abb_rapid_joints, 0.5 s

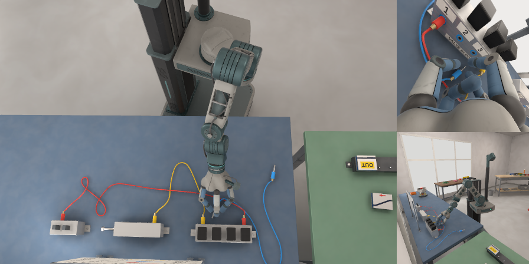R joints 35 56 30 119 -17 -18 71, 278 -626 38, 26 -74 -62, -94 -34 0, 21, tips 0 -20 158, 28 0 157, 0 20 157, 24 0 99. Torso joints 552. Base. Camera 307 -721 1292, -15 27 -95, 94 35 -5
MoveAbsJ [35.0,56.4,29.6,119.2,-17.0,-17.6,71.2], vmax, fine, tool0;
g_MoveTo 21.4;
Set_thumb [0.0,-20.2,158.0];
Set_index [27.5,0.0,157.0];
Set_middle [0.0,20.2,157.2];
Set_ring [23.7,0.0,98.6];
Set_torso [552.0];
Set_base [0.0,0.0,0.0];

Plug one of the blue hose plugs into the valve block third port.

MoveAbsJ [32.2,57.1,27.2,120.8,-12.2,-16.6,76.5], vmax, fine, tool0;
g_MoveTo 21.2;
Set_thumb [0.0,-20.1,158.0];
Set_index [27.4,0.0,157.1];
Set_middle [0.0,20.1,157.3];
Set_ring [23.7,0.0,99.4];
